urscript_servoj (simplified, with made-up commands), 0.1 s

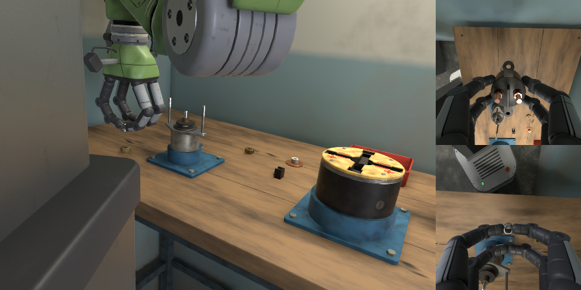R joints -35 -10 36 83 126 139 97, 390 19 88, 0 -1 -100, 42 91 -1, 9, tips 18 -12 131, 18 13 130, -18 6 130, -18 -6 131. L joints -13 27 22 66 65 -154 -131, 587 80 191, 0 0 -100, 87 -49 0, 43, tips 18 29 146, 18 -30 146, -18 -29 146, -18 29 146. Torso joints 774. Camera -175 -173 274, 94 6 -34, 9 -99 7
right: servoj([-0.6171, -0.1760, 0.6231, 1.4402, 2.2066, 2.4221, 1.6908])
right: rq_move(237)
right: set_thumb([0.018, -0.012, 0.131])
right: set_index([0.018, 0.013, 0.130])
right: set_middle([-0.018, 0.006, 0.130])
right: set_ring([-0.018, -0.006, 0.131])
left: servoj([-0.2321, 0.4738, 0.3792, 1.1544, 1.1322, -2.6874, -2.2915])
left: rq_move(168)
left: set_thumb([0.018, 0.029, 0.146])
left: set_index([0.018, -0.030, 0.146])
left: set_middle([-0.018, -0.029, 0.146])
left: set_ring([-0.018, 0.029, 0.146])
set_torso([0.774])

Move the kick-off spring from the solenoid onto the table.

right: servoj([-0.6177, -0.1201, 0.4506, 1.4405, 2.3554, 2.2056, 1.9176])
right: rq_move(255)
right: set_thumb([0.018, -0.008, 0.128])
right: set_index([0.018, 0.005, 0.126])
right: set_middle([-0.018, -0.001, 0.126])
right: set_ring([-0.018, 0.002, 0.126])
left: servoj([-0.2320, 0.4718, 0.3820, 1.1550, 1.1348, -2.6902, -2.2891])
left: rq_move(199)
left: set_thumb([0.019, 0.020, 0.144])
left: set_index([0.019, -0.018, 0.143])
left: set_middle([-0.017, -0.019, 0.144])
left: set_ring([-0.017, 0.018, 0.144])
